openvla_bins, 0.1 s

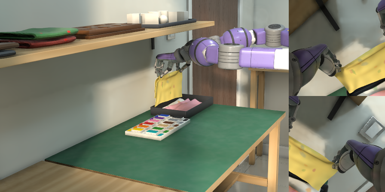R 171 -139 2137, -37 82 44, -77 -54 35, 0, tips 15 31 123, 23 45 124, 6 44 124, -10 43 56. L 69 -103 1976, -37 81 45, 77 54 -35, 0, tips 15 -34 123, 23 -45 124, 6 -43 123, -10 -43 56. Base. Camera 544, -3 -97 -23

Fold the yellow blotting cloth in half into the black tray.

129 130 129 128 128 128 0 128 128 128 128 128 128 128 128 128 128 128 128 130 130 128 128 128 128 0 128 128 128 128 128 128 128 128 128 128 128 128 128 128 128
